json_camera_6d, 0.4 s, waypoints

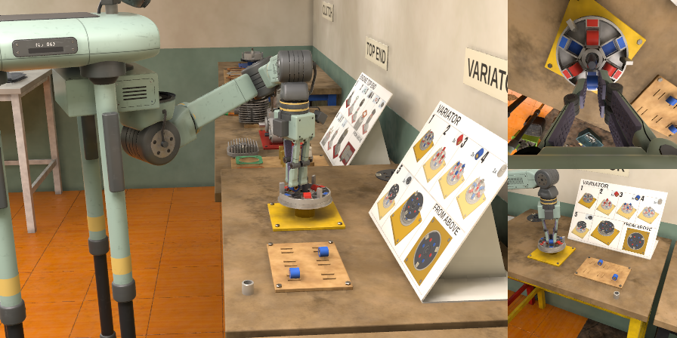R 89 16 1463, 1 95 30, 55 24 -80, 16. Base. Camera 555, -1 -96 -30
{"arm": {"position": [0.089, 0.016, 1.463], "rotation": [0.834, -0.177, 0.523, 0.552, 0.243, -0.798], "gripper": 0.016}, "base": [0.000, 0.000, 0.000]}

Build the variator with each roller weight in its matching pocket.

{"arm": {"position": [0.089, 0.031, 1.467], "rotation": [0.834, -0.170, 0.524, 0.551, 0.238, -0.800], "gripper": 0.013}, "base": [0.000, 0.000, 0.000]}
